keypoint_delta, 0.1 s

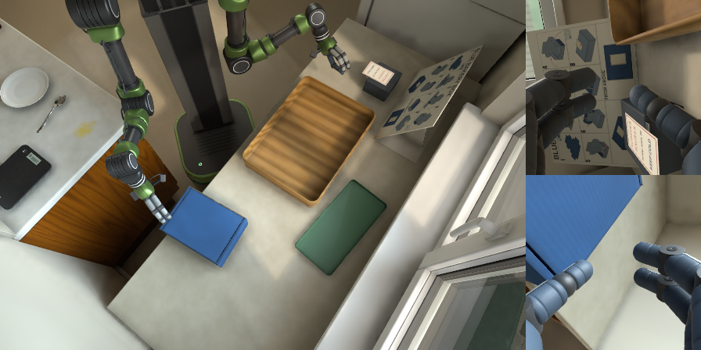R -375 1162 310, 52 53 -67, 32 -85 -42, 32, tips 0 -25 145, 12 24 146, -12 24 146. L 288 1173 923, 56 32 -76, -11 94 32, 26, tips 0 22 145, 12 -22 146, -12 -21 146. Base. Camera 2120, -3 93 37, 100 3 0

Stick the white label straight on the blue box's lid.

R500500500498504502501496498t500499499i500500500m500500500 L528524534527499525536508533t500500501i500501500m500500501 B500500500
